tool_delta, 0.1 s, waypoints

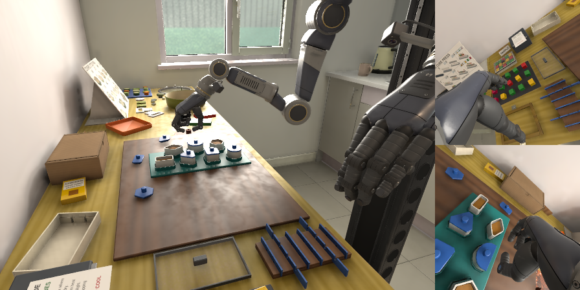R -102 331 850, 0 100 0, -97 0 -25, 12, tips 18 28 107, 17 67 108, 7 43 73, -10 39 63, -21 39 57. L 212 179 300, 0 100 0, 92 0 40, 96, tips 15 12 123, 21 -106 124, 4 -106 125, -13 -107 122, -28 -104 102. Base. Camera 1278, 0 41 91, 100 1 0

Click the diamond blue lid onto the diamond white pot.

R464522500500500498501t500500500i500500500m500500500r500500501l500500502 L500500501 B500500500
